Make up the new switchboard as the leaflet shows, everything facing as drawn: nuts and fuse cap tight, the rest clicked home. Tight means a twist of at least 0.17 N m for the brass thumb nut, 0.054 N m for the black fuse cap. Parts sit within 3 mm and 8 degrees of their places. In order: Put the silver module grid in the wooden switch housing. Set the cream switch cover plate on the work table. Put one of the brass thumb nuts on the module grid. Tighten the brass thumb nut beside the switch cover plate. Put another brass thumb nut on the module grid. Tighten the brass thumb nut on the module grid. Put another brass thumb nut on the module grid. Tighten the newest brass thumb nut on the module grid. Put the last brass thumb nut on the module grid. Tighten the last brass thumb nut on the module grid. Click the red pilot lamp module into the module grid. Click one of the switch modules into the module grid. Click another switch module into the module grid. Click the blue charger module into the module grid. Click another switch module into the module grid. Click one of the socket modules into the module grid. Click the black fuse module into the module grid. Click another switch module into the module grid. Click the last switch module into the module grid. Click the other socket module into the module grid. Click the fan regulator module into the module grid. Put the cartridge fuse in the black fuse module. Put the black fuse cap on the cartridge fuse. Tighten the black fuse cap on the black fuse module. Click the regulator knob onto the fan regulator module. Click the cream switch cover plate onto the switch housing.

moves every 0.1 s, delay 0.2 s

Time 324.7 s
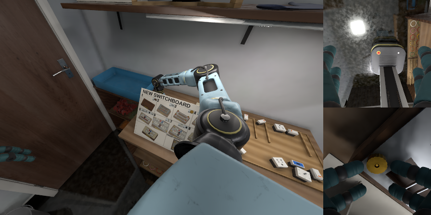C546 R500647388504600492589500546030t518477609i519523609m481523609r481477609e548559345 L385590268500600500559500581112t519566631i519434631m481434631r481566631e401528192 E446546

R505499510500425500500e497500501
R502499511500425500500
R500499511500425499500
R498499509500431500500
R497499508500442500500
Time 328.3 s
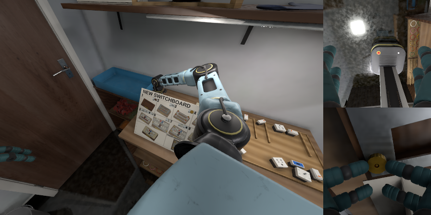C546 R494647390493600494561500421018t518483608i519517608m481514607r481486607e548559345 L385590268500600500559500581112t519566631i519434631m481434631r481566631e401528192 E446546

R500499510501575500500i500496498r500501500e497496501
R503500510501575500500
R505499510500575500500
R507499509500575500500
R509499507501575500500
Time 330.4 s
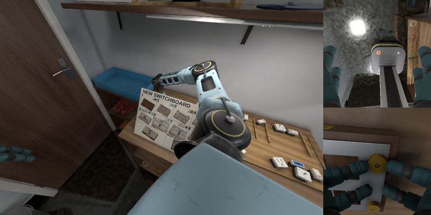C546 R499647397503600507407500536019t518483609i519518609m481514607r481486608e546557345 L385590268500600500559500581112t519566631i519434631m481434631r481566631e401528193 E446546

R490498499500439500500t500494500i500506500
R489498496500429501500t500497500i500503500m500505501r500495501
R489498494500425501500
R490499491500423501500t500501500i500499500
R491499490500422500500
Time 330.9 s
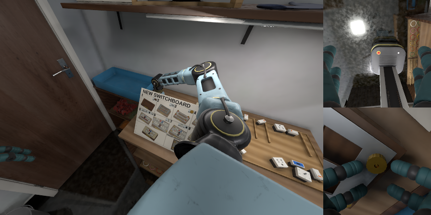C546 R496647397498600508403500475032t518476609i519524609m481522608r481478608e547558345 L385590268500600500559500581112t519566631i519434631m481434631r481566631e401528192 E446546

R494499488500422500500e499501500
R496499487500422500500e498499500
R499499486500422501500
R501499486500422501500
R504499487500422501500
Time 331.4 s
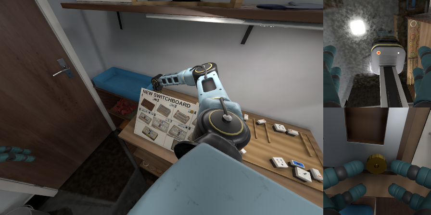C546 R493647394492600502474500403031t518477609i519524609m481523609r481477609e547558345 L385590268500600500559500581112t519566631i519434631m481434631r481566631e401528192 E446546

R506499488500422500500
R509499489500422500500
R510499491500422500500
R512499493499422500500
R513499496499422500500e497500501
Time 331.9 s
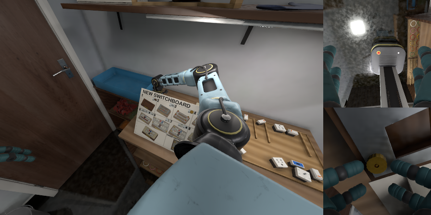C546 R494647389494600494573500431030t518477609i519523609m481523609r481477609e548559345 L385590268500600500559500581112t519566631i519434631m481434631r481566631e401528192 E446546

R513499499499422500500e496498501
R512499502500422500500
R511499504500422500500
R510499506500424500500
R508499506500434500500
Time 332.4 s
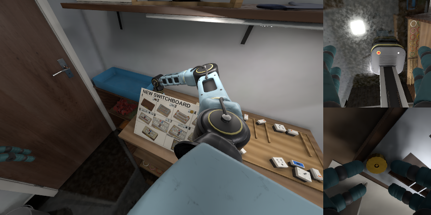C546 R499647388503600491595500531030t518477609i519523609m481523609r481477609e548559345 L385590268500600500559500581112t519566631i519434631m481434631r481566631e401528192 E446546

R506499506500447500500
R504499503500467500500
R502499501500483500500
hold
R500499499500498500500
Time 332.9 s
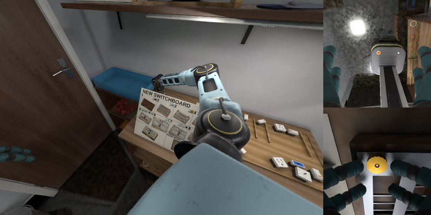C546 R502647391508600496540500592030t518477609i519523609m481523609r481477609e548559345 L385589268500600500559500581112t519566631i519434631m481434631r481566631e401528192 E446546

hold
hold
hold
R500499498500502500500t500505500i500495500m500495500r500505500
R500499498500503500500
R500499498500504500500t500505500i500495500
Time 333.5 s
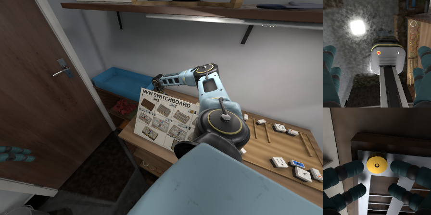C546 R502647391508600497534500594030t518477609i519523609m481523609r481477609e548559345 L385589268500600500559500581112t519566631i519434631m481434631r481566631e401528192 E446546

R500499498500506500500t500501500i500499500m500500501r500501500
R499499497500514500500t500502499i500496498m500497499r500503499
R498499495500524500500t500504497i500493496m500493496r500507496
R496499493500539500500t500507496i500490494m500490494r500510494
R494499492501552500500r500508495e497498501
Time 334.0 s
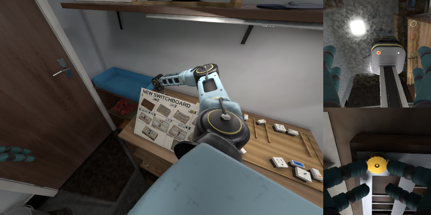C546 R502647391508600496544500590020t518482609i519518609m481518609r481482608e548559345 L385589268500600500559500581112t519566631i519434631m481434631r481566631e401528192 E446546

R493498492501562500500t500506497i500491495e496497502
R491499493501566500500t500505498i500492497m500499501r500501501
R490499495500567500500i500494497m500501502r500499502
R490499497500567500500t500502500i500497499m500504504r500496504
R490499499500568500500
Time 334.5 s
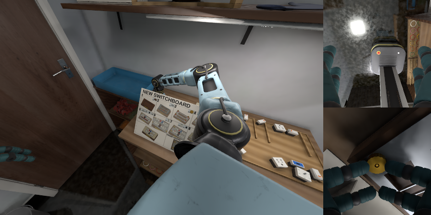C546 R499647388503600492593500537017t518484608i519517608m481509604r481491604e548559345 L385590268500600500559500581112t519566631i519434631m481434631r481566631e401528193 E446546

R490499501500568500500i500497499m500504503r500496503
R490499502500568500500t500502499i500498499
R491500504500567500500t500501499m500503501r500497501
R493500506500567500500
R494499507500566500500i500498499e495498502
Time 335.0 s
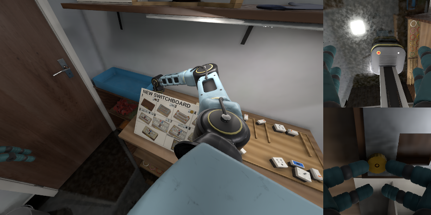C546 R495647389496600492585500448018t518483609i519518609m481514608r481486608e548559345 L385590268500600500559500581112t519566631i519434631m481434631r481566631e401528193 E446546

R496499507500558500500t500503499i500497498m500499499r500500499
R497499505500546500500t500504498i500495497m500497498r500503498
R499500503500529500500t500505498i500493497m500496498r500504498
Ri500494498
R501500499501506500500t500503499i500497499m500499500r500501500
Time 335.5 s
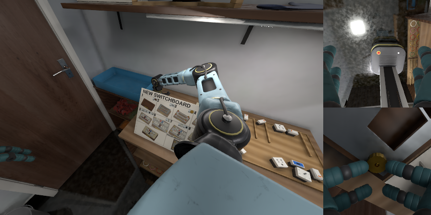C546 R493647392492600497523499403018t518483609i519517608m481514607r481486607e547559345 L385590268500600500559500581112t519566631i519434631m481434631r481566631e401528193 E446546

R501500499m500501500
Rm500502501r500498501
Rt500502499i500499500
Rm500502501r500497501
R501500498500499501500t500501500i500499500m500501500r500499500
R501500498500498501500t500500501i500499500m500499500r500501500
